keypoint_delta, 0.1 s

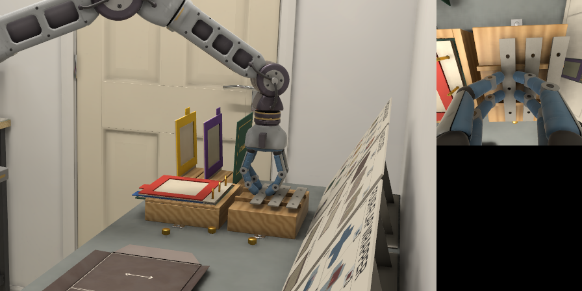R 121 407 1481, 0 100 0, 96 0 -27, 13, tips 19 -15 146, 18 14 146, -18 15 146, -18 -16 146. Camera 1304, 1 21 98, 100 -4 0

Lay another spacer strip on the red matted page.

R500500500513501496487501504t500505499i500492497m500493497r500507497
